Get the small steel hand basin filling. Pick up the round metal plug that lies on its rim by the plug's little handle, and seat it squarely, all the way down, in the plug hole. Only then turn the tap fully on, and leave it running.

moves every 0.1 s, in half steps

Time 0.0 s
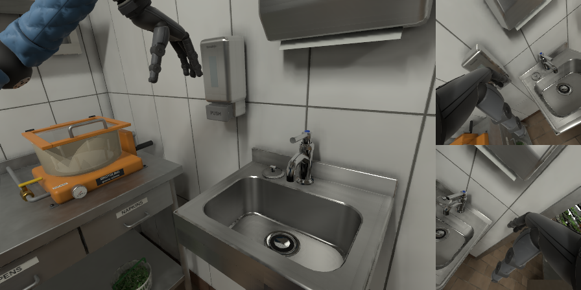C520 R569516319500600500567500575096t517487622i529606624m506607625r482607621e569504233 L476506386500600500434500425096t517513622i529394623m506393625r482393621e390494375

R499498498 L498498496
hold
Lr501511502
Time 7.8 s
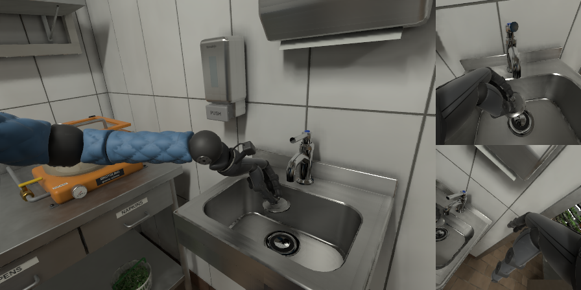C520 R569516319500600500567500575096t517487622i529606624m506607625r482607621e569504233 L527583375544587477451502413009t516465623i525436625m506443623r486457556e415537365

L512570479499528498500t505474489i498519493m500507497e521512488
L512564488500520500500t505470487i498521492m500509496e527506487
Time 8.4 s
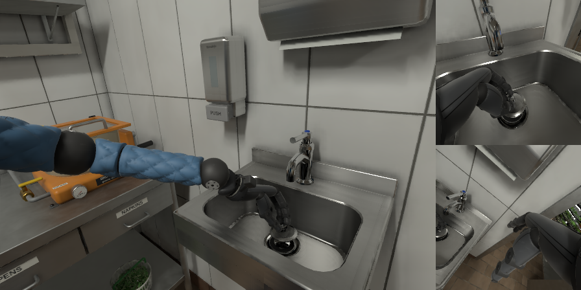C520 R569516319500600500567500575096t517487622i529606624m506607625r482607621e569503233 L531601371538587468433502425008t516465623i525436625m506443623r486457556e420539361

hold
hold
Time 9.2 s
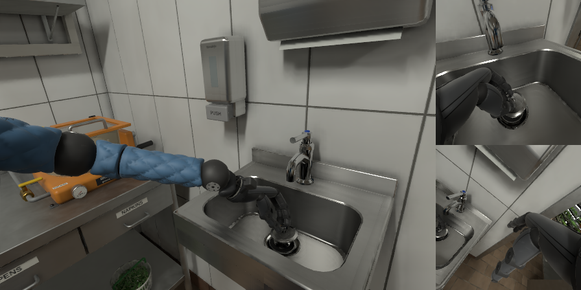C520 R569516319500600500567500575096t517487622i529606624m506607625r482607621e569503233 L531603371538587468434502425009t516465623i525436625m506443623r486457556e421540361

L492530502
L494526501
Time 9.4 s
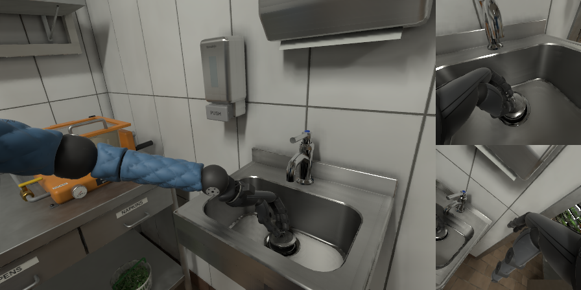C520 R569516319500600500567500575096t517487622i529606624m506607625r482607621e569503233 L530606372538587468433502426009t516465623i525436625m506443623r486457556e421541360

L495528498
L496528497
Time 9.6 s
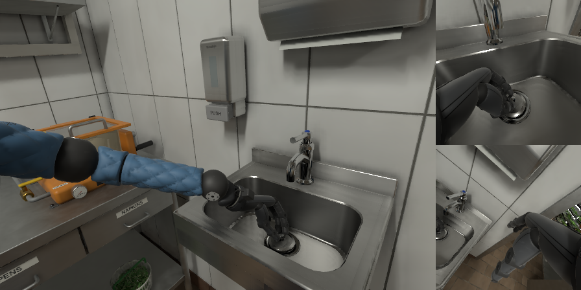C520 R569516319500600500567500575096t517487622i529606624m506607625r482607621e569503233 L530609372538586467433502426009t517465623i525436625m506444623r486457556e422542359

L494536496t505475490i498519493
L494542496t505472488i498521492
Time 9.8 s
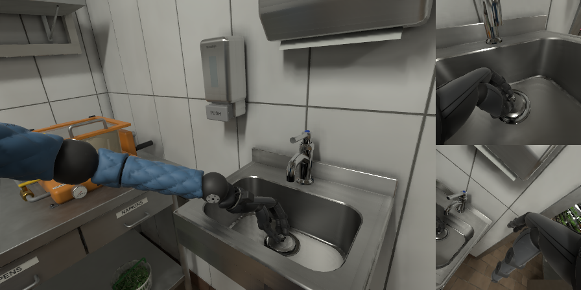C520 R569515319500600500567500575096t517487622i529606624m506607625r482607621e569503233 L530610371539586468433503426009t517466623i525436625m506444622r486457556e423543358

L491542495t504467484i499518493m500510495
L489538496t504473489i499514495m500508497
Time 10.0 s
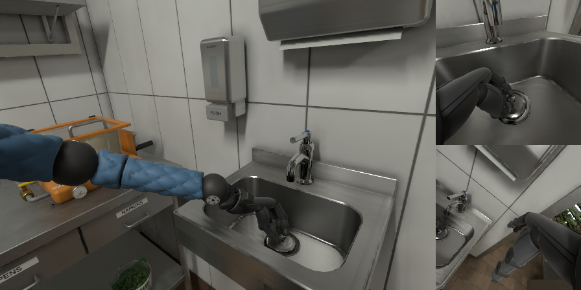C520 R569515319500600500567500575096t517487622i529606624m506607625r482607621e569503233 L531610372540586468433504426009t516467623i525438624m506445620r486457556e423543358

L489522496t502490497i500504499m500502500
L492506497t501500500i500499500m500499501
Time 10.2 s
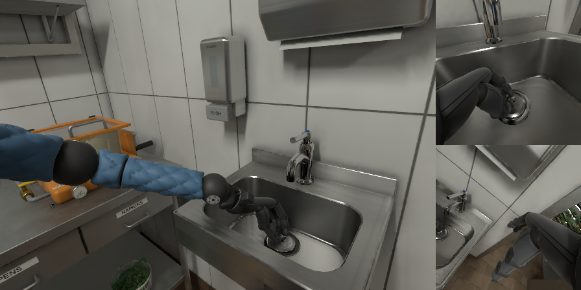C520 R569516319500600500567500575096t517487622i529606624m506607625r482607621e569504233 L531610372540586468433504426009t516467623i525438624m506445620r486457556e423543358

L492502497t501501500i500499500m500498501
L492500497t501501500i500498500m500497501
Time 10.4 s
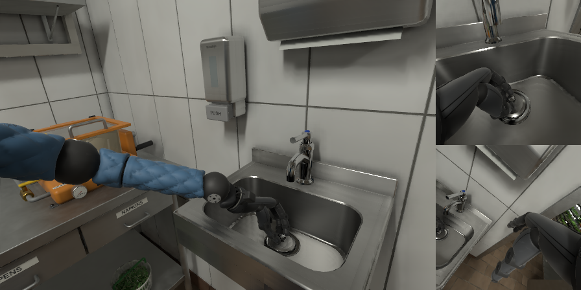C520 R570516319500600500567500575096t517487622i529606624m506607625r482607621e569504233 L531610372538586468433502426012t516469623i525436625m506445621r486457556e423543358

Lt501502500i500498500m500496501
L495498498t500506500i500495500m500492502r500501502
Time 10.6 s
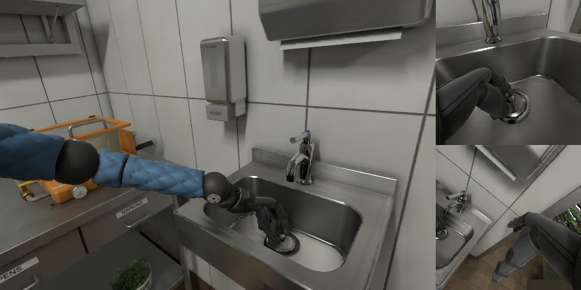C520 R570516319500600500567500575096t517487622i529606624m506607625r482607621e569504233 L530610371538587468433502426013t517469623i525434625m506444621r486457556e422543358

Lt500510500i501490500m500484503r500501505
Lt500508500m500482504r500503506
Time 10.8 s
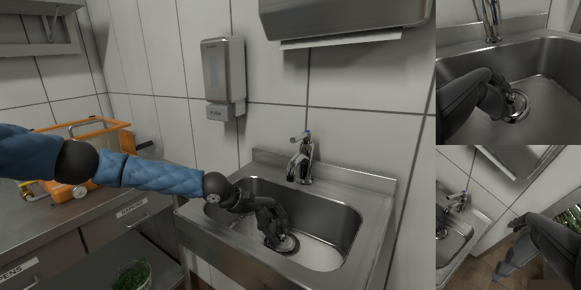C520 R569516319500600500567500575096t517487622i529606624m506607625r482607621e569503233 L530610371538587468433502426023t517474623i526429625m506439621r487458558e422543358

Li500497500m500482504r500502506
Li500502500m500484503r500501505
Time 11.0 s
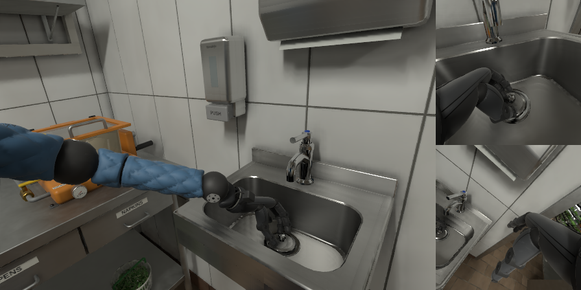C520 R569516319500600500567500575096t517487622i529606624m506607625r482607621e569503233 L530610371538587468433502426033t517478623i526425625m506431622r487460563e422543358

L497498499t500502500i500501500m500484503r500500504
L497486499t500505500i500497500m500482502
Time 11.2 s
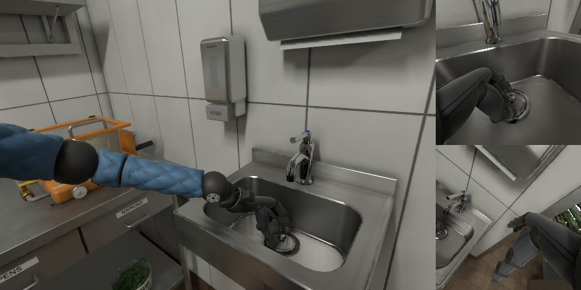C520 R569516319500600500567500575096t517487622i529606624m506607625r482607621e569503233 L530609371538587468433502426036t517479623i526427625m506425623r487460565e422543358

L496470502m500485502e495484513
L493444503502500499500m500499500e487472524
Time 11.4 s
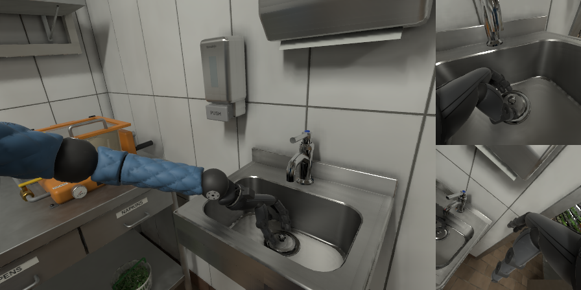C520 R570516319500600500567500575096t517487622i529606624m506607625r482607621e569504233 L530607372538587468433502426047t517482623i526424625m506413625r487460566e421542360

L485424510507500501500m500509500
L476412516512500503500m500510499
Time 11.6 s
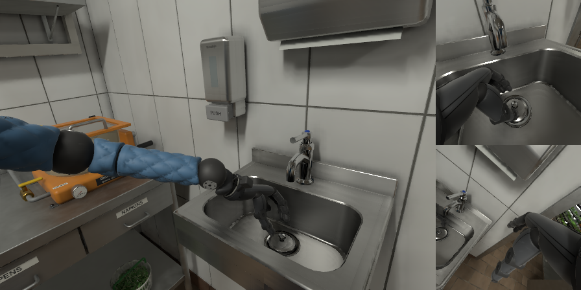C520 R570516319500600500567500575096t517487622i529606624m506607625r482607621e569504233 L529599373538588470433504426047t517483623i526423625m506416625r487460566e418538363

L473408522516500506500m500507499
L476404525519500507500
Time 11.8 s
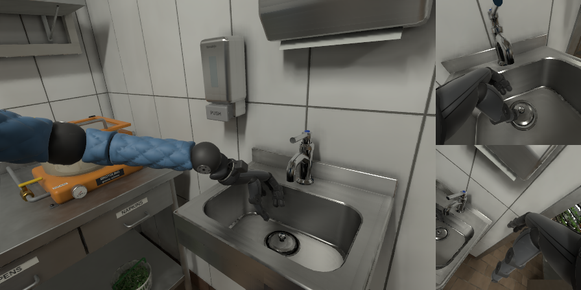C520 R569516319500600500567500575096t517487622i529606624m506607625r482607621e569504233 L526589376536590476433507426044t517483623i526423625m506422624r487460566e414534366

L484402523523500507500m500501500e491448524
L499402521527500510500e509444520
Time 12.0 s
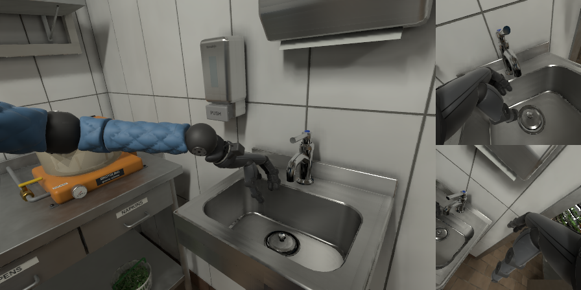C520 R569516319500600500567500575096t517487622i529606624m506607625r482607621e569503233 L524581378535592481433510426044t517483623i526423625m506423624r487460566e412528369

L510404517529500510500e526448512
L521412512531500510500e537454504
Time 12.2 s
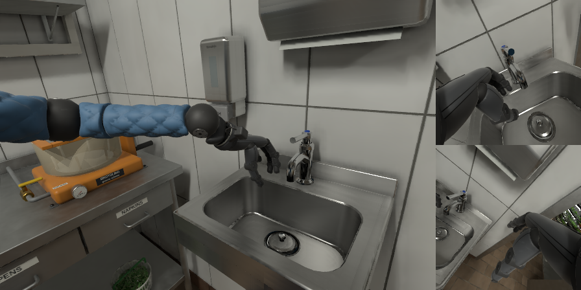C520 R569516319500600500567500575096t517487622i529606624m506607625r482607621e569504233 L524571381531595492433516427044t517483623i526423625m506423624r487460566e415522371

L528422509530498508500e546458498
L525444506521498508500
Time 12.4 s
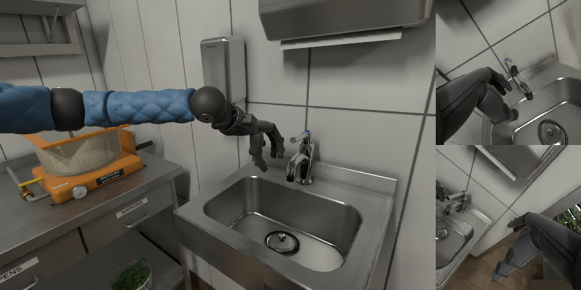C520 R569516319500600500567500575096t517487622i529606624m506607625r482607621e569503233 L527561383528596503432522430044t517483623i526423625m506423624r487460566e419518371

L517466503513500505500
L507484501508500503500
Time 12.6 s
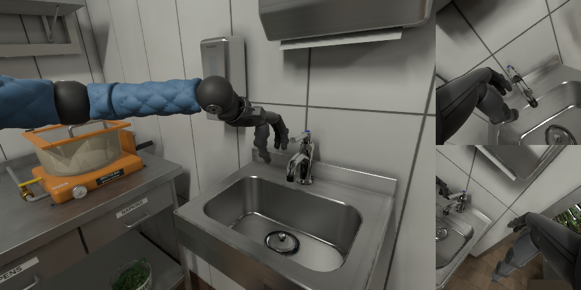C520 R570516319500600500567500575096t517487622i529606624m506607625r482607621e569503233 L530556384525596511432525431044t517483623i526423625m506423624r487460566e422515370

hold
hold
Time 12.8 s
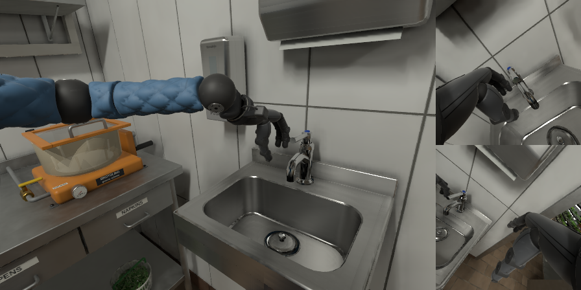C520 R569516319500600500567500575096t517487622i529606624m506607625r482607621e569503233 L530555384524596512432526431044t517483623i526423625m506423624r487460566e423515370

L496498497
L498498496
L506496488
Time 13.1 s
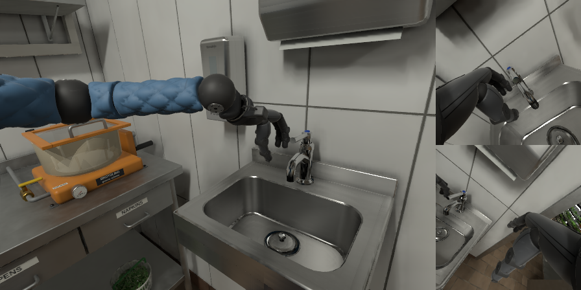C520 R569516319500600500567500575096t517487622i529606624m506607625r482607621e569503233 L530555384524596512432526431044t517483623i526423625m506423624r487460566e423515370

L516496477
L526496466500496500500
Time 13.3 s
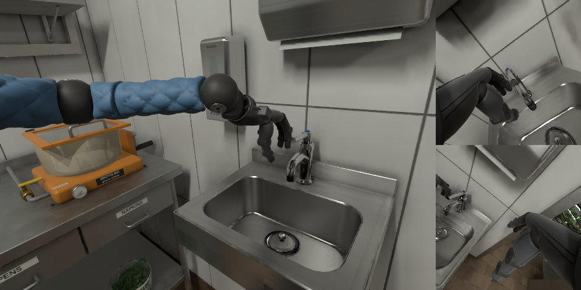C520 R569516319500600500567500575096t517487622i529606624m506607625r482607621e569503233 L532555382525596512432526431044t517483623i526423625m506423624r487460566e425515369

L533496458500490500500
L544496457499488498500
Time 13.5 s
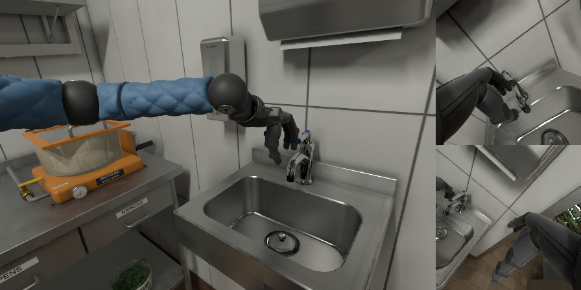C520 R569516319500600500567500575096t517487622i529606624m506607625r482607621e569503233 L536555378524596513435526429044t517483623i526423625m506423624r487460566e430516367

L550496461500488500500
L553496473500488500500e566496462
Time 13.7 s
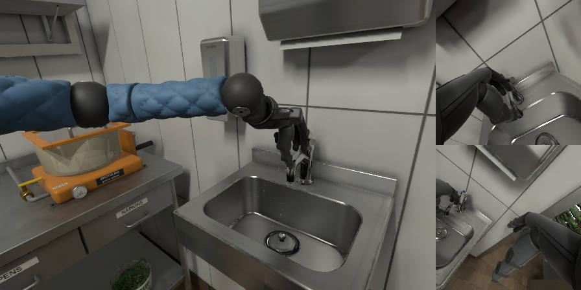C520 R569516319500600500567500575096t517487622i529606624m506607625r482607621e569503233 L541555374523596514439526425044t517483623i526424625m506423624r487460566e436516364

L554496483500490500500i500499500e565490460
L544496495502492499500
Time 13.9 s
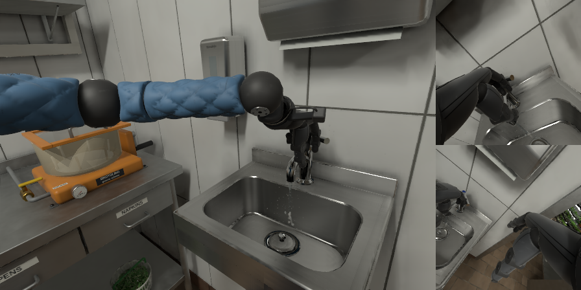C520 R569516319500600500567500575096t517487622i529606624m506607625r482607621e569503233 L547555373522596515442525423043t517483623i526424625m506423624r487460566e443515359

L533496500502494499500
L527496505500494500500i500498500
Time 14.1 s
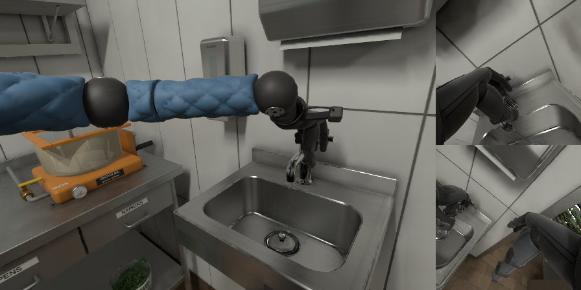C520 R570516319500600500567500575096t517487622i529606624m506607625r482607621e569503233 L551555373522596516444526421043t517483623i526424625m506423624r487460566e448515356

L523496507500496500500
L520498508i500497500
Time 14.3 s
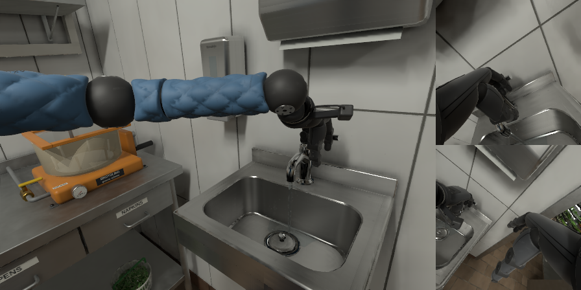C520 R569516319500600500567500575096t517487622i529606624m506607625r482607621e569503233 L554555373522596516445525420043t517483623i526423625m506424624r487460566e451514354

L516498510
L508498507500500500500i500501500
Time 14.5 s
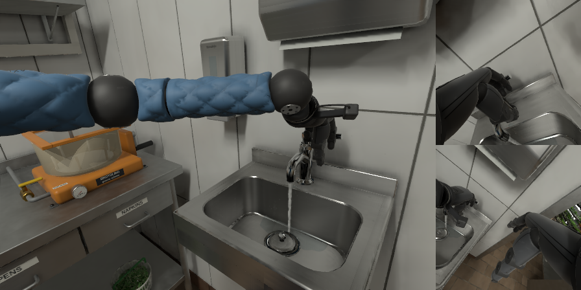C520 R569516319500600500567500575096t517487622i529606624m506607625r482607621e569503233 L556555374522596516446526420041t517483623i526423625m506428624r487460566e453514352

L504498503500500500500m500494501
Li500499500m500493501
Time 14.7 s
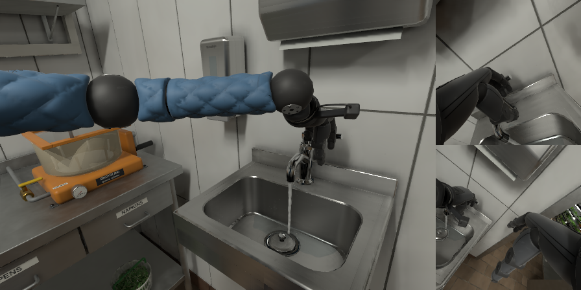C520 R569515319500600500567500575096t517487622i529606624m506607625r482607621e569503233 L556555374522596517447526420040t517483623i526424625m506429624r487460566e453514352

Li500498500m500491501
L501498502m500490501
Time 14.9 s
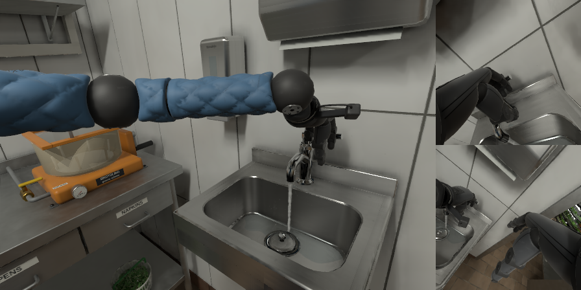C520 R569516319500600500567500575096t517487622i529606624m506607625r482607621e569504233 L556555374522596517447526419040t517483623i526425625m506429624r487460566e453514351

L490498494i500497500m500489502
L479496483m500488502
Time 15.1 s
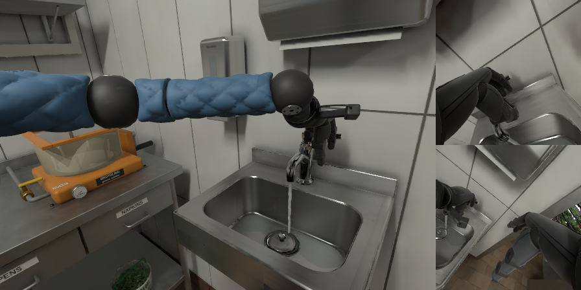C520 R569516319500600500567500575096t517487622i529606624m506607625r482607621e569504233 L556555374522596517447526420042t517483623i526424625m506427624r487460566e452514352

L454488469i500499500m500492501
L433476452i500501500m500501500e454496539
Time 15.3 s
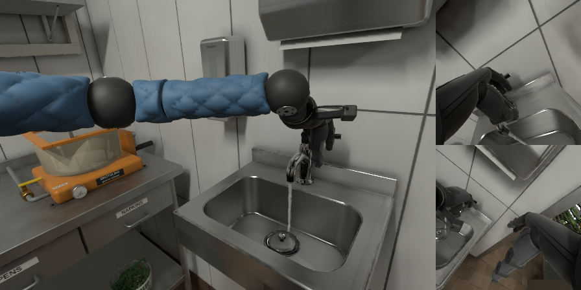C520 R570516319500600500567500575096t517487622i529606624m506607625r482607621e569504233 L552554371522596517446526420047t517483623i526422625m506417625r487460566e449515355

L424464447m500505499e456486538
L424456447m500506499
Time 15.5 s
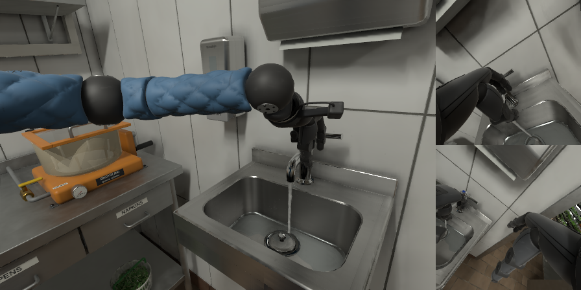C520 R569516319500600500567500575096t517487622i529606624m506607625r482607621e569504233 L544550365522596517446526420046t517483623i526423625m506419625r487460566e444514360

L428454450
L434458454
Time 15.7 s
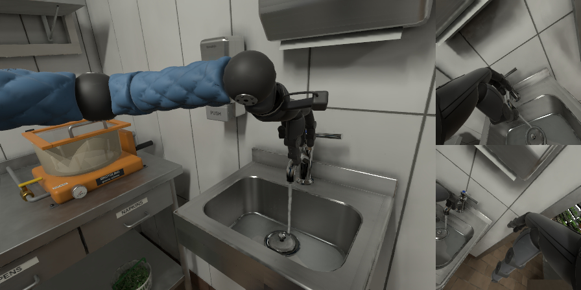C520 R569516319500600500567500575096t517487622i529606624m506607625r482607621e569504233 L536546359522596517446527420044t517483623i526423625m506422625r487460566e439512363

L448468465
R497498499 L466478479
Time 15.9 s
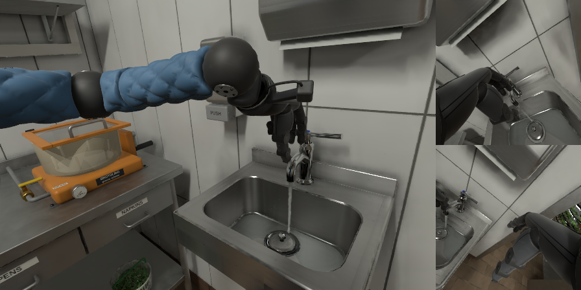C520 R569516319500600500567500575096t517487622i529606624m506607625r482607621e569504233 L531542355522596516446526420044t517483623i526423625m506423624r487460566e437512364

L481488489
hold
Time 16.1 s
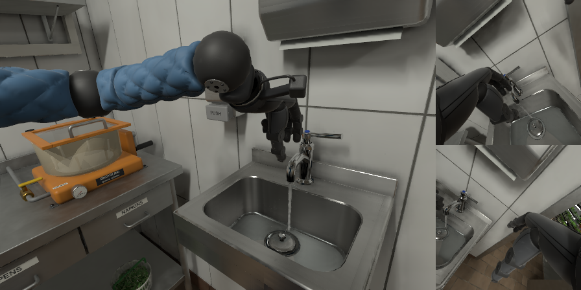C520 R569516319500600500567500575096t517487622i529606624m506607625r482607621e569504233 L529541354522596516446526420044t517483623i526423625m506423624r487460566e436511365

hold
hold
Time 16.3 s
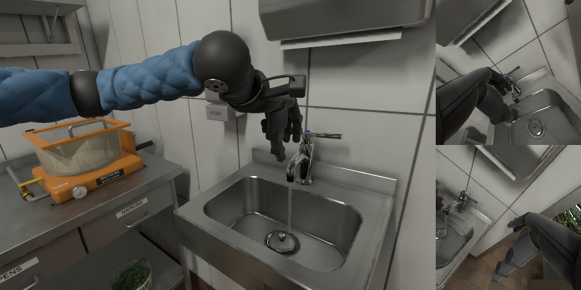C520 R570516319500600500567500575096t517487622i529606624m506607625r482607621e569504233 L529541354522596516446526420044t517483623i526423625m506423624r487460566e436511365

hold
hold
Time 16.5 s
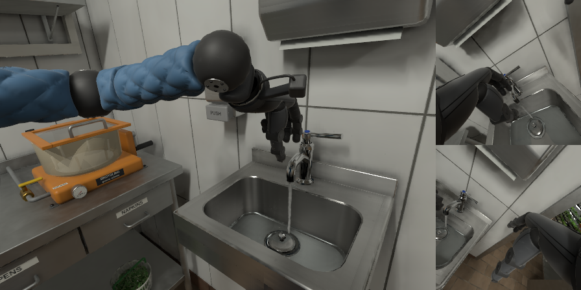C520 R570516319500600500567500575096t517487622i529606624m506607625r482607621e569504233 L529541354522596516446526420044t517483623i526423625m506423624r487460566e436511365

hold
hold
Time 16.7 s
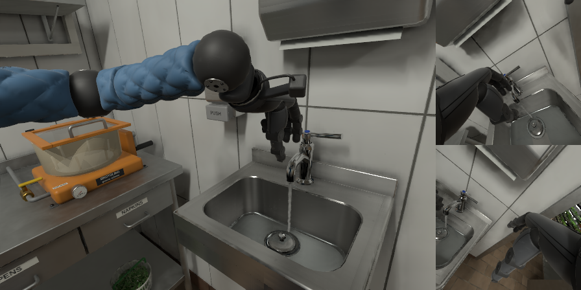C520 R569516319500600500567500575096t517487622i529606624m506607625r482607621e569504233 L529541354522596516446526420044t517483623i526423625m506423624r487460566e436511365

hold
hold
